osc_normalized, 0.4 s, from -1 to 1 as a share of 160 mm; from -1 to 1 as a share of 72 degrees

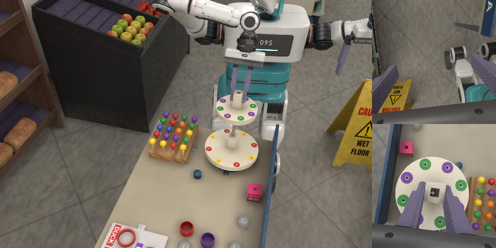R 424 -109 276, 40 -7 -91, -18 -98 0, 30. L 340 300 353, 0 0 -100, 0 -100 0, 128. Base. Camera 1371 -206 1027, -73 -7 -68, -9 100 0

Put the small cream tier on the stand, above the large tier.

[0.000, -0.003, -0.391, -0.001, -0.001, -0.007, 0.69, 0.000, 0.000, 0.000, 0.000, 0.000, 0.000, -1.00, 0.000, 0.000, 0.000]
